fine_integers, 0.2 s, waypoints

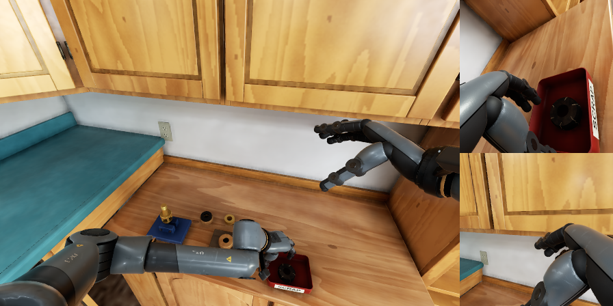R 479 -46 514, 19 75 -64, 92 9 38, 96, tips 17 -13 122, 29 106 123, 6 107 125, -18 107 121. L 519 -11 68, 9 -2 -100, -65 75 -7, 65, tips 17 -6 124, 27 -88 125, 6 -88 125, -13 -42 62. Base. Camera 135 27 723, 79 26 -55, 31 -95 0
47867,-4639,51390,-15617,-20476,-11183,9600,1684,-1271,12193,2906,10596,12350,560,10699,12461,-1797,10679,12108,51921,-1061,6818,-10718,28729,-776,6548,1657,-574,12369,2729,-8763,12472,560,-8781,12471,-1333,-4154,6170,0,0,0

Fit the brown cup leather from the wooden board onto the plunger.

47853,-4555,51396,-15629,-20486,-11177,9600,1682,-1267,12195,2905,10594,12351,560,10697,12462,-1797,10676,12109,52210,4449,6916,-11755,27726,-1401,6639,1669,-560,12367,2775,-8801,12471,560,-8831,12471,-1333,-4054,6670,2,0,5
